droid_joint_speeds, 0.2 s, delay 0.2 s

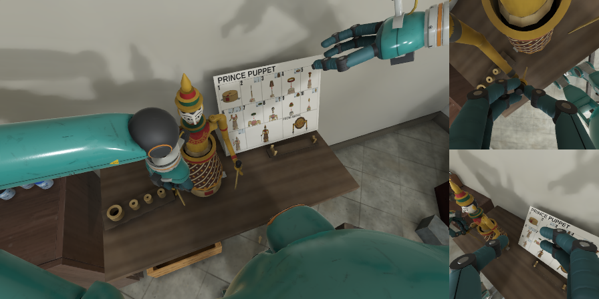R joints 86 82 -35 127 -85 62 -62, 442 -111 466, 55 59 -59, 74 -68 1, 48, tips 0 -33 146, 12 32 147, -12 32 146. L joints 108 87 -89 142 -86 76 -49, 329 233 231, 13 2 -99, -58 -81 -10, 2, tips 0 7 144, 12 -14 146, -12 -11 145. Torso joints 470. Base. Camera 87 169 709, 55 -13 -82, -18 -98 3

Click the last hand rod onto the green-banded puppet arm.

[0.00, 0.00, 0.00, 0.00, 0.00, 0.00, 0.01, 0.62, 0.000, 0.000, 0.000, 0.000, 0.000, 0.000, 0.000, 0.000, 0.000, 0.05, -0.16, 0.02, -0.19, 0.19, 0.14, -0.07, 1.00, 0.000, 0.027, 0.016, 0.000, -0.020, 0.011, 0.000, -0.016, 0.011, 0.000, 0.000, 0.000, 0.00]
